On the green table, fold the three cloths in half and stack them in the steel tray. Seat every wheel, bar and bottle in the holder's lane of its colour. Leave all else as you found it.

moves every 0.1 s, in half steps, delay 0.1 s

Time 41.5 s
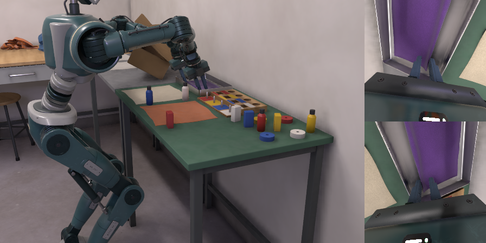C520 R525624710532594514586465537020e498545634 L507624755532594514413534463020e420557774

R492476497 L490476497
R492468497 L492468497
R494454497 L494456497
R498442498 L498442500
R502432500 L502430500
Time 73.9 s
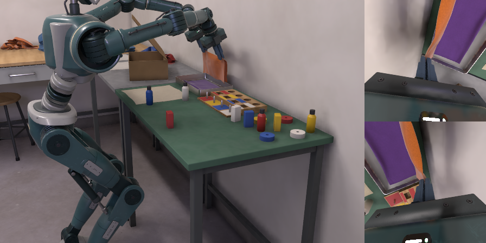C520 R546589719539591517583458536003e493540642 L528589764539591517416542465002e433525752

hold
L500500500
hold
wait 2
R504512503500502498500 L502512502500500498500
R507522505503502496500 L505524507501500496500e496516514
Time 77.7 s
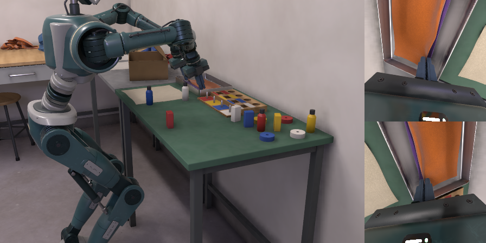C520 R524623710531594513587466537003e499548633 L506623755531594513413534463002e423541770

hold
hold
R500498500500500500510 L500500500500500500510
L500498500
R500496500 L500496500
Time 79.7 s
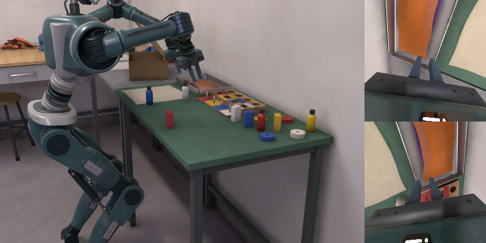C520 R518611707531594513587466537024e499541629 L500611752531594513413534463023e417535772

R472452484494500511500 L472450484494500511500e486472498
R461444478494498515505 L461444478494500515505e482468498
R445454472494500517500 L445456472494500517500e480474501
R434476465494500517500 L434478467494500517500e477482507
R428498464494500515500 L428498464494500515500e474490511
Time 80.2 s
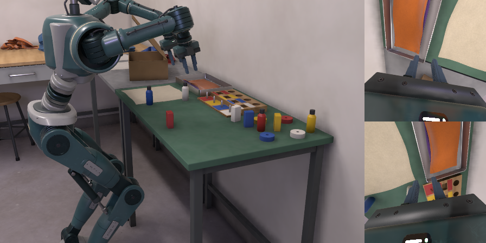C520 R509600702520597509590478538033e499535624 L491600747521597509410522462032e413529772

R426512463494500515504 L426512463494500515504e476496511
R426520463494500513500 L426520465494500513500e476498511
R428520466494500511500 L430522466494500511500e478500511
R428522466494500513500 L428522464494500513500e482502510
R430522466494500513504 L430522466494500513504e485502508
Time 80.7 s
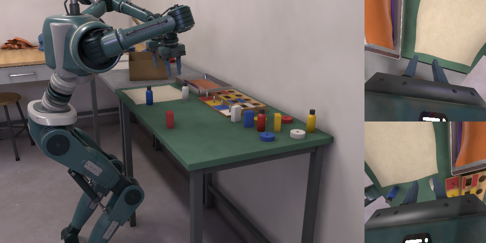C520 R489602693508600504592491539037e499534619 L472602738508600503408509461036e406527775

R444518470495500509500 L443518472495500509500
R458512480497500508500 L458512480497500508500
R479506491 L479506489
R494502497
L500500500
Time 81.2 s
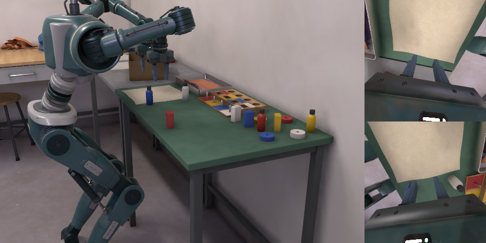C520 R476606686500600501592500539041e500536617 L458606731500600500408500461040e403528777

hold
R500502500e497494504 L500502500
R500516500 L498514500
R500530502 L496530499
R499544504498500500500 L498546500
R499552504 L498554500
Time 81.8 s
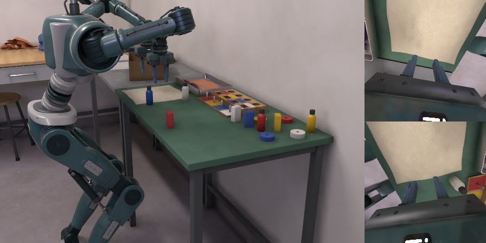C520 R476609686500600501592500539041e500536618 L458609731500600500408500461040e404529777

R500554502 L496556501
R500550502 L496550499e514518500
R500544502 L498544500
R500538500 L500536500e510524503
R500528500 L500528500e503532508
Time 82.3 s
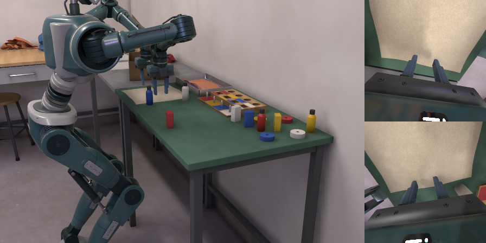C520 R476622687500600500592500539041e501544622 L457622731500600500408500461040e408535777

R500520500 L500520500e501526506
R500514500 L500516500
R500510500 L500512500
R500506500
hold
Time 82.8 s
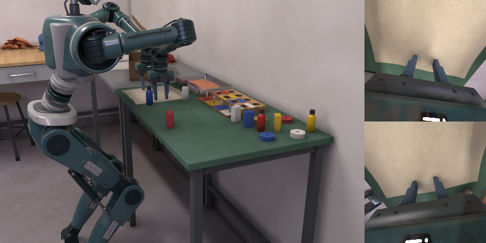C520 R476628687500600500592500539040e501546623 L457629731500600500408500461040e409540779

hold
R500506500500500500492 L500506500500500500492
hold
hold
hold
R502506500500500502495 L500506502500500500495
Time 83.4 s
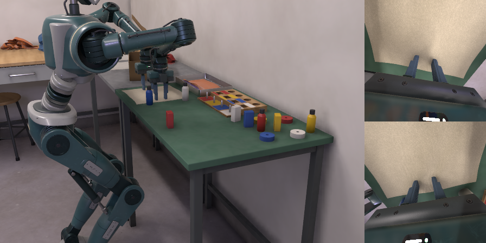C520 R476628687500600500592500539033e501546623 L457629731500600500408500461033e409540778

hold
hold
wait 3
R500500500 L500500500
hold
hold
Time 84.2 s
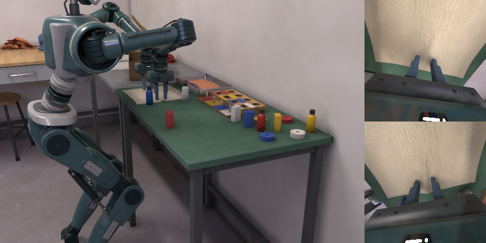C520 R476628687500600500592500539029e501547623 L457629731500600500408500461028e409540779

hold
L500502500500500500503
hold
R500502500500500500497 L500502500500500500497
R500504500500500500509
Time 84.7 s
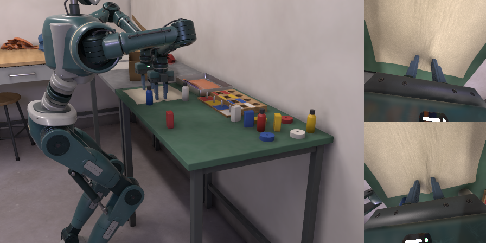C520 R476628687500600500592500539029e502547623 L457629731500600500408500461031e409540779

R500504500 L500504500
R500504500500500500497 L502506500500500500497
hold
hold
hold
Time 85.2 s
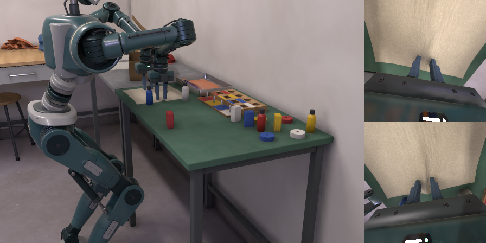C520 R476628687500600500592500539024e501547623 L457629731500600500408500461024e409540778

R500504500500500500494 L502504502500500500494
hold
hold
R500504500500500502494 L500506500500500500495
hold
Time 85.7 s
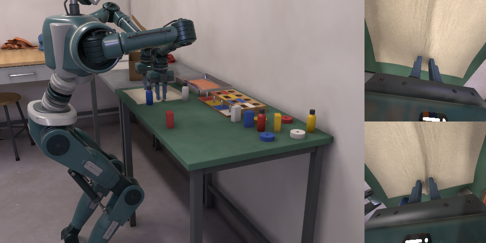C520 R476628687500600500592500539015e501547623 L457629731500600500408500461014e409540778

R500504500500500500500
R500504500500500500496 L500504502500500500495
hold
hold
R500504500500500500495 L500504500500500500495
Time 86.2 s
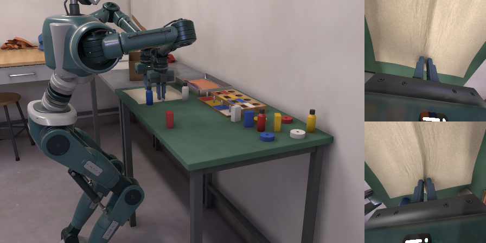C520 R476628687500600500592500539009e502547623 L457629731500600500408500461008e409540778

R500504500500500500495
hold
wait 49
L500496502
L500486502500500500520
L500482500
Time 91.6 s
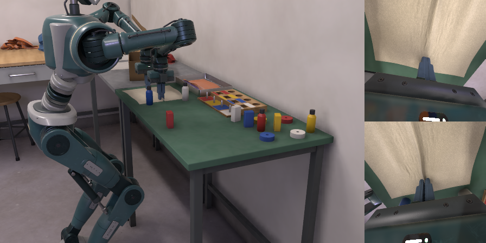C520 R476628687500600500592500539003e501547623 L457628731500600500408500461000e409540779

L500484500498500500540
L502492500498500500533
hold
hold
L500500500
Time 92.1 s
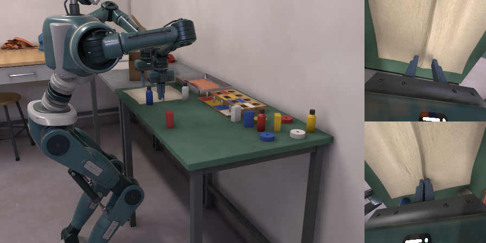C520 R476628687500600500592500539002e501547623 L457625731500600500408500461038e408539779

hold
hold
L500506500
L500514500
L500518502
L502516502
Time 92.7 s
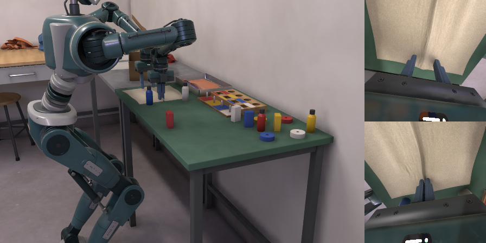C520 R476628687500600500592500539002e502547623 L457627731500600499408500461044e408540779

L500514500
L500510500
L500510500
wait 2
L500510500500500500490
L500510500500500500490
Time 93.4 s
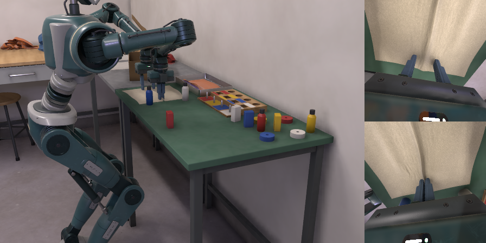C520 R476628687500600500592500539002e502547623 L457629731500600500408500461044e409541779

L500510500500500500497
hold
L500510500500500500493
hold
hold
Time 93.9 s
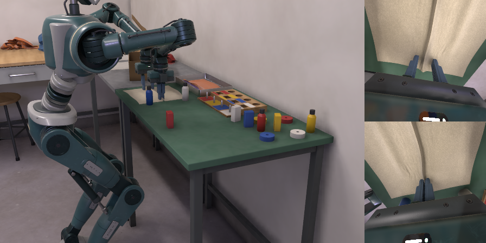C520 R476628687500600500592500539002e502547623 L457629731500600500408500461031e409541779

hold
L500510500498498500492
hold
L500510502500500500500
hold
hold
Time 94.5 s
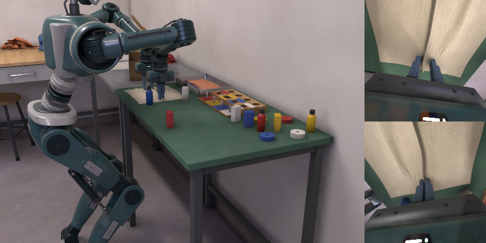C520 R476628687500600500592500539002e502547623 L457629731500600500408500461024e409541779

hold
R500500500 L500502500500500500503
hold
L500502500
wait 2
L500502500500500500490
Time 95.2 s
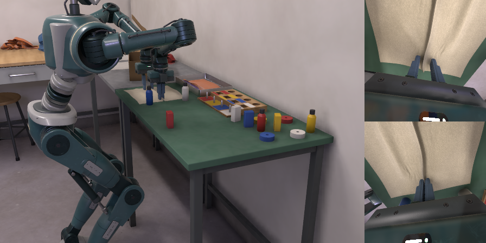C520 R476628687500600500592500539002e502547623 L457629731500600500408500461027e409541779

L500504500500500500490
L500504500500500500490
hold
hold
hold
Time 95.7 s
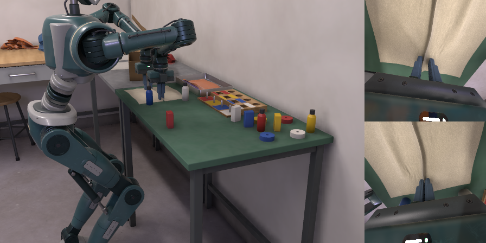C520 R476628687500600500592500539002e502547623 L457629731500600500408500461013e409541779

hold
L500504500500500500494
L500504500500500500494
hold
L500504500
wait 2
L500504500500500500495
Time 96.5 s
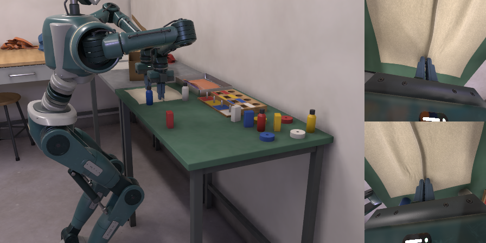C520 R476628687500600500592500539002e502547623 L457629731500600500408500461004e409541779

hold
hold
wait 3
R502492500 L498494500
R502480500 L500484500
R500466502 L502468502
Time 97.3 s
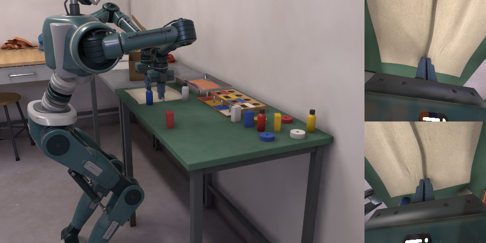C520 R476627687500600500592500539002e502546622 L457628731500600500408500461002e409541779

R500458502 L502456502
R500454500 L500452502
R500454500 L500454500
R500454500 L502454500
R500454500 L502454500e490478497
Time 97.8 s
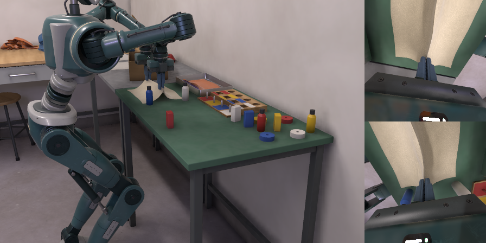C520 R476615687500600500592500539002e501541620 L457616731500600500408500461002e405537779

R500454500 L502452502e488474496
R500454500 L502452502e488478496
R502454502 L502452502e488482496
R502454502 L502454500e490482497
R500454500 L502454500e490482497
